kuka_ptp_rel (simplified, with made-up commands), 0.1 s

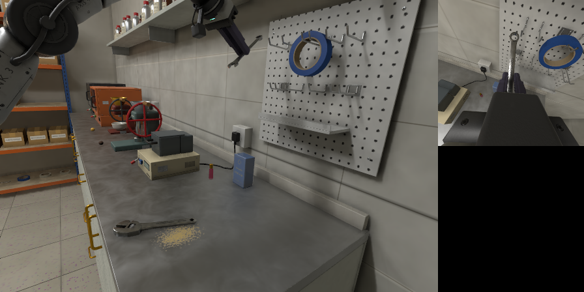R joints -11 25 3 36 1 60 -5, 625 123 460, 82 17 -55, 24 -97 6, 13. Camera 198 -399 374, 55 79 -27, 83 -56 4

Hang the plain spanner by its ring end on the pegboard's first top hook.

PTP_REL {A1 0.18, A2 0.69, A3 -0.41, A4 -0.92, A5 0.13, A6 0.02, A7 0.91}
GRIP(0.1)
